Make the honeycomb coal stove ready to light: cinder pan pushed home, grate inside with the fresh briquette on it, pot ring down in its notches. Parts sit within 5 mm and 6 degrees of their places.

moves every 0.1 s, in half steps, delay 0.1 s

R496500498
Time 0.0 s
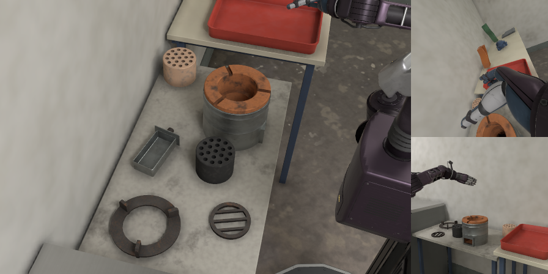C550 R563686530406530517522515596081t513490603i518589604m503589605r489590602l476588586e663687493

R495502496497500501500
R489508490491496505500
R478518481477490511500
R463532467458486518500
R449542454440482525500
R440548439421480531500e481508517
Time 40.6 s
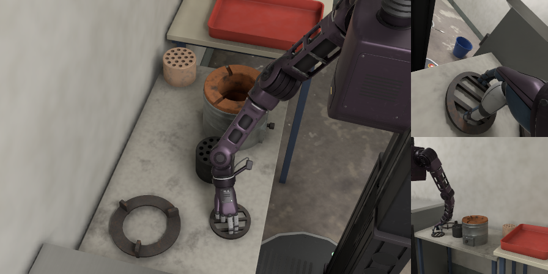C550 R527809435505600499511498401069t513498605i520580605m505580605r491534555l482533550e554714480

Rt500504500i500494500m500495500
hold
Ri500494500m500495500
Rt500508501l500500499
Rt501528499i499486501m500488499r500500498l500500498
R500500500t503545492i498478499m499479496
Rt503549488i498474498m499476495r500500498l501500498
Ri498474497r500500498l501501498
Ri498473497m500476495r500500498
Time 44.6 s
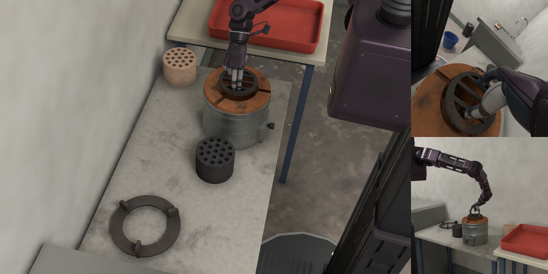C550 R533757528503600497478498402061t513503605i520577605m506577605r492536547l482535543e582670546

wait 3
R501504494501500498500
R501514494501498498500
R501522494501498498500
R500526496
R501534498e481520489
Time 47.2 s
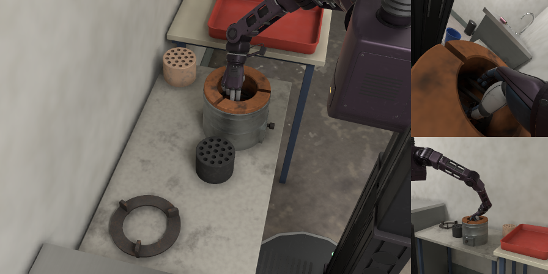C550 R533778527505600498479499402065t513500605i520578605m506578605r492536547l482535543e574685538

R501418498t499500500r500497503l500499503
R501420498t499499500r500498505l501498505
R501440498t499498500r500499503l500499503
R501470498r500500502l500500503
Rt500499499r500500502l500500501
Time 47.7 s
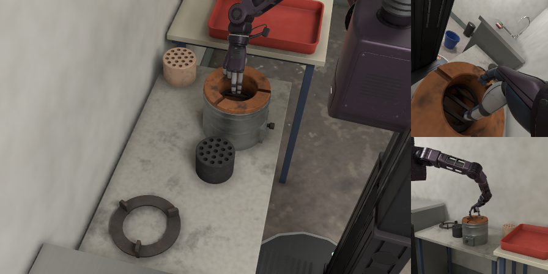C550 R533759528504600498479499402068t513499605i520580605m506580605r492534552l482533547e581672545

R500498496l500500501
Rr500500502l500500501
Rr500500502l500500501
R501500498l501499502
Rt500499500i499502500m499495499
Rt500496500i497505500m498477493
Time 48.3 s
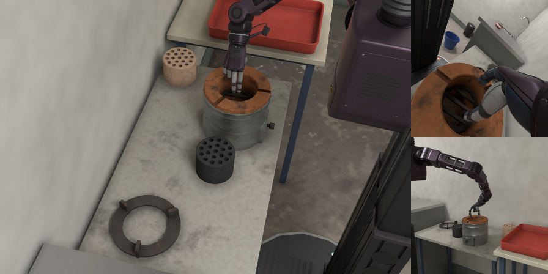C550 R533759527505600498479499402069t513499604i520580605m506580605r492533555l482533550e582671545

Rt500493500i494507499m499464478
Rt500492499i494506498m500465465
Rm500478465
Rm500491481
Rm501498494
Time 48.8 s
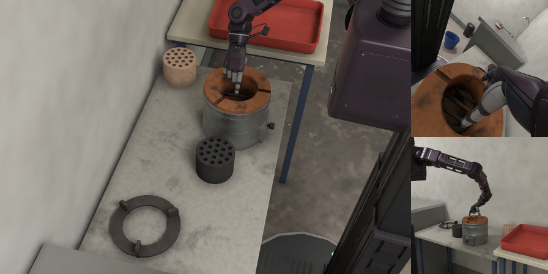C550 R533759527505600498479499402060t512490604i514588604m504539572r492533555l482533550e582672545

Rm500500496
hold
Rm500500497
hold
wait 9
R499474497500508500500t500511501i499489502
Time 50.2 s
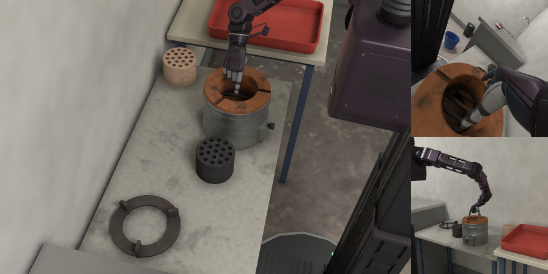C550 R533759527505600498479499402061t512489603i513589603m505537562r492533555l482533550e582672545

R498450495500516500500t500516501i499481502
R496432485502526501500t500515501
R494430475501534503500t500512500i500487500
R488446464501538503500t500513500i500490500
R483468452502538501500t501507500i501494500
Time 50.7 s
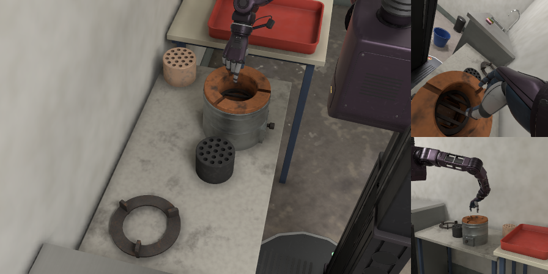C550 R532749526504600498466499406037t513505605i512571605m505537562r492533555l482533550e589664548

R478498439502538501500t501521496i502481496m500500498r500501498l500500498e493490501
R475516431500540500500t500502500i500498500m500500501r500500501l500501500
R475524431499536502500t500502500i500496500m500500501r500500501
R477526436501532503500t499494501i499507501m500500501l500500501
R480524440502530501500e464516492
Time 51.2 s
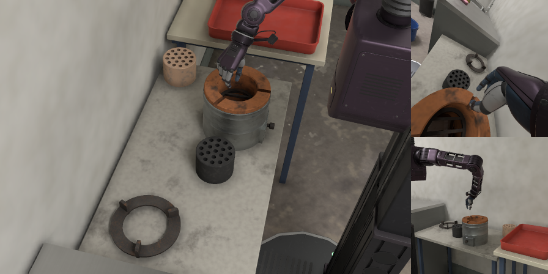C550 R526746511502600498435500424016t513519604i513558605m505537562r492534555l482533550e588662549

R482522440500528500500e481538489
R482522440499528502500e498560486
R480528440501532503500
R475536435504536502500
R475554435504538502500
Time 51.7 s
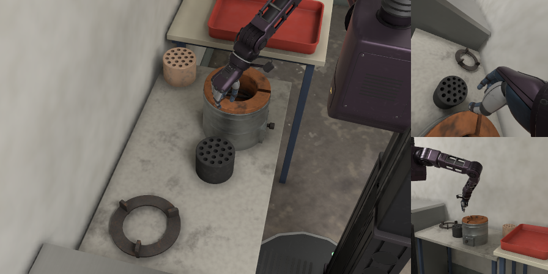C550 R521753496501600498418500442020t512516604i513562605m505537562r492534556l482533550e583673545

R476576442501538503500
R484594459501532503500
R490602473502524501500
R496590485502516501500
R499570493502510501500
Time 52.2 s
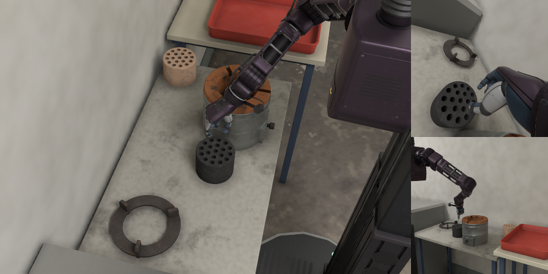C550 R516772484500600499405500468020t512516604i513562605m505537562r492534556l482533550e581696533

R500542500
R500518500502502501500
hold
hold
hold
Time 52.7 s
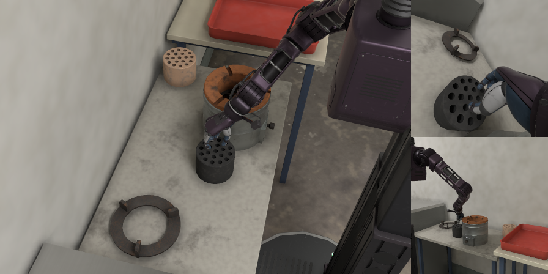C550 R516782483500600499404500472020t512516604i513562605m505537562r492534556l482533550e581703527

R499514497
R498526499503500499500
R500530500
R501526498
R501524498
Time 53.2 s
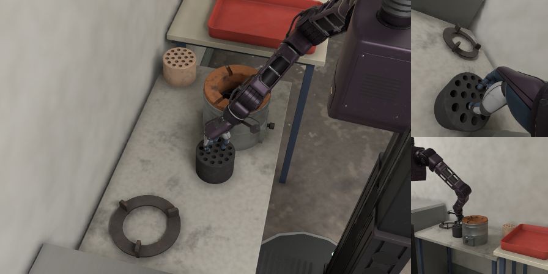C550 R516787483500600501404500472020t512516604i513562605m505537562r492534556l482533550e581705525

R501520498
R500512500i500499501
Ri500500501
Rt500499501
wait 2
Rt501516497i502483496m500500499r500500499l500500499
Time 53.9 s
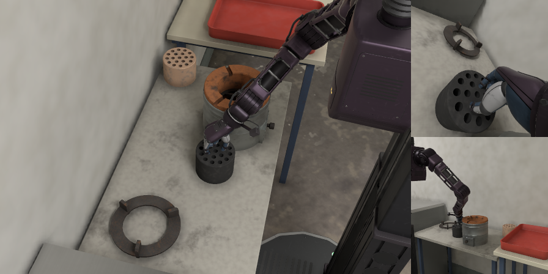C550 R516790483500600501404500472019t513517605i513562606m505537562r492534556l482533550e581706523

Rt503533488i505467487m500500497r500500497l500500498
Rt506544477i508457476l501500498
Rm500500497l501500498
Rt506543477i509458476m500500497r500500498l501500498
Ri509457475r500500498
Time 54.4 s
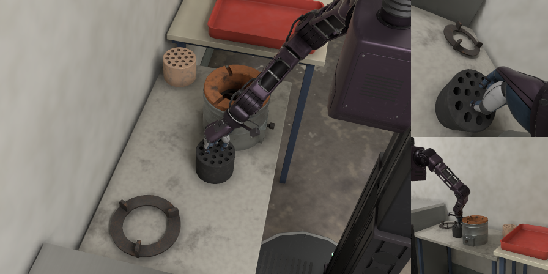C550 R516790483500600501404500472015t512521604i512560605m505537559r492533553l483533548e581707523

Rm500500497r500500498l500500498
hold
R497488496m500500498r500500498l500500498
R497462496500496500500m500500498r500500498
R496426498500490500500e490452544
R498392499499482502500e484428561
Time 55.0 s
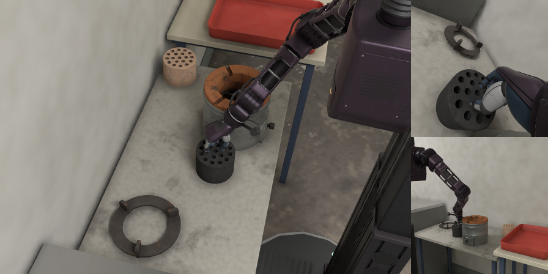C550 R516788483500600501404501471014t513522604i512561605m505537555r492533550l482533545e581706524

R503370499500476500500t505539478m500501499r499501499l500501499
R502362501500474500500
R503364504500472500500
R503370504498472499500
R506370507498470499500t504539479i509454474r500501499l500501499
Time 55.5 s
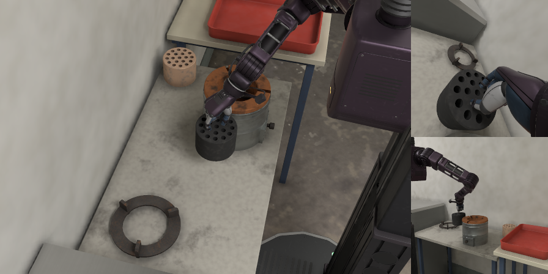C550 R516762484500600501410500456014t513523604i512562605m505538553r492534548l482534544e578686539

R506370510500470500500
R509372518500468500500
R512378530500464500500
R520398551500460500500
R530430576498460499500
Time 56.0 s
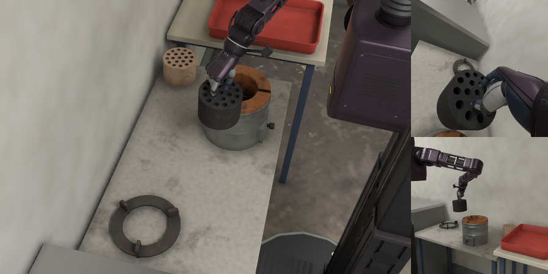C550 R518729489500600501427501432014t512523604i513562605m505538553r492535547l482535543e581664547

R539460596498460499500
R543474606498458499500
R542486608499456502500
R541500605499456502500
R533530589500462500500e504502500
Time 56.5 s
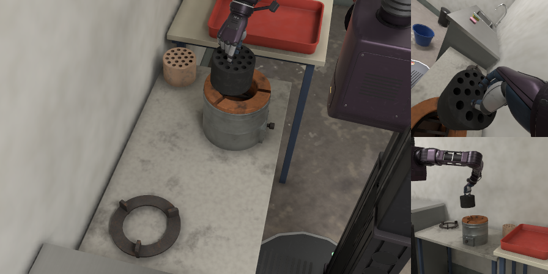C550 R527720513500600500456500410014t511523604i513562605m505538553r492535547l482535543e596656550

R524564562500470500500e483512499
R514580535500480500500
R507568514500490500500
R504540502502494501500
R502512496
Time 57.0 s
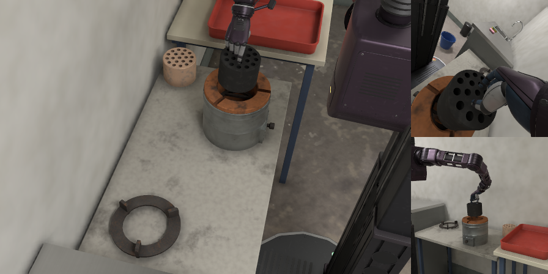C550 R532736528500600499477499403014t511523604i513562605m505538553r492535547l482535543e592660549

R502498496t507538479r500501499
hold
hold
hold
R501494498499504497500
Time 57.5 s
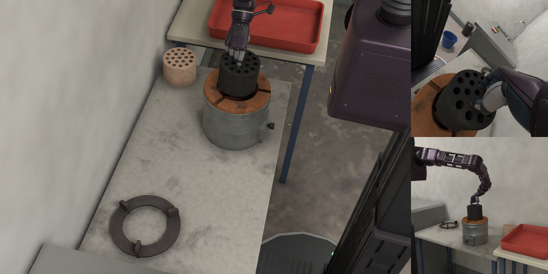C550 R532739528499600500479500402014t512523604i513562605m505538553r492536547l482535543e591661549

R501496498498506495500
R503498499496506494500
R502500501496504494500
R500504500496504494500
R501510498
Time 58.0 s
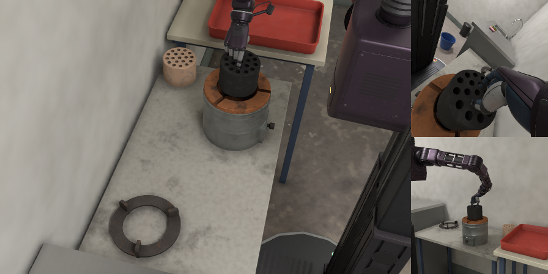C550 R533740528503600498475499403014t512523604i513562605m505538553r492536547l482535543e590662549

R502518496
R501526498
R501540498
R502552496
R502552496
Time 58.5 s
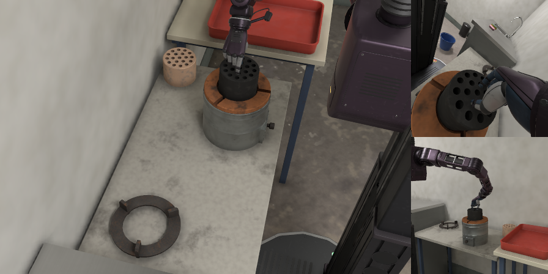C550 R532746529505600497474498403014t512523604i513562605m505538553r492536547l482535543e587666548

R502540496e482522491
R502526496e483514494
R502516496
R501504498
hold
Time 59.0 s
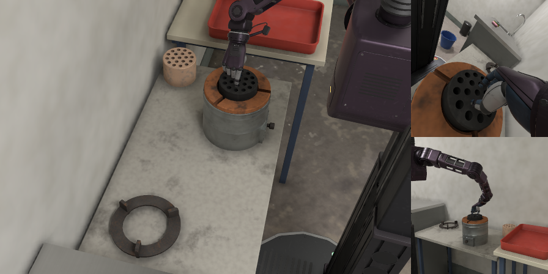C550 R533759529505600496474498403014t512523604i513562605m505538553r492536547l482535543e582672545

hold
R501494498
hold
Rt507538478
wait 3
R502492496
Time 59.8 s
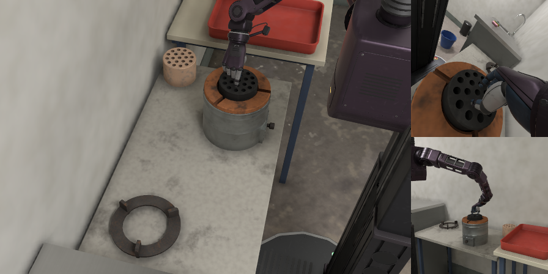C550 R533759529505600497474498403014t512523603i513562605m505538553r492536547l482535543e582672545

hold
Rt507537480i508455476
R502500496t503519493i503476493
R499502497t499500500i500501500
R501502498t499498500i500503500
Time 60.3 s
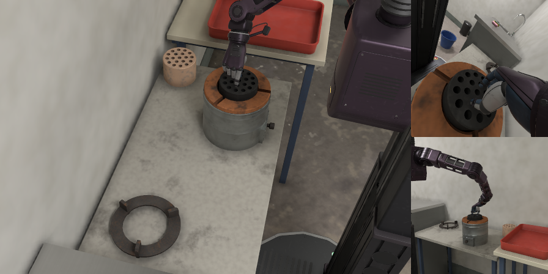C550 R533759529505600497474498403014t513523604i513562605m505538553r492536547l482535543e582672545

Rt499498500i500504500
hold
hold
R500496500
R501488498t499497499i500503500
R501474498
